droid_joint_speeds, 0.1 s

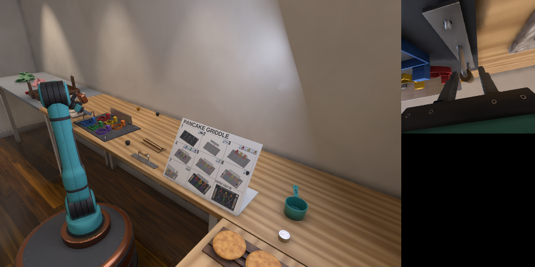R joints -66 3 110 -55 61 97, 476 534 55, 76 -6 -65, 8 100 1, 42. Base. Camera -375 -1085 695, 74 52 -43, 58 -81 3

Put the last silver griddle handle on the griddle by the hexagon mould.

[-0.05, -0.05, -0.06, 0.05, 0.10, -0.07, 0.61, 0.000, 0.000, 0.00]
